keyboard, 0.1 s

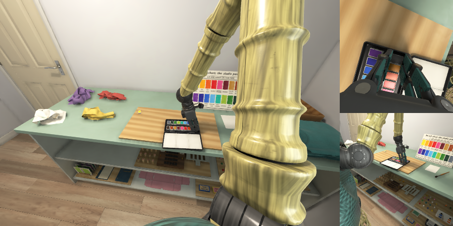R 154 524 584, 34 94 -1, -6 1 -100, 29. Base. Head -40 36. Camera 572, 0 59 81, 100 0 0

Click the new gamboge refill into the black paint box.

> r2 x11
